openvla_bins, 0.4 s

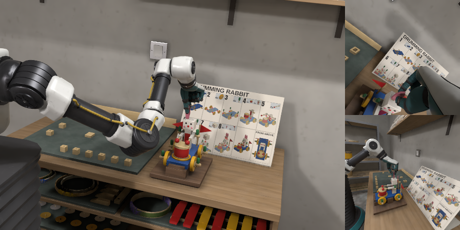R 60 -23 1507, -1 91 41, 38 -37 85, 0, tips 15 36 125, 16 56 126, 7 45 63, -10 43 56, -22 42 51. Base. Camera 690, 9 -94 -32

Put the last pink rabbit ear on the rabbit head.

128 128 128 128 128 128 16 128 127 128 128 131 128 128 127 134 128 126 133 128 126 133 128 128 128
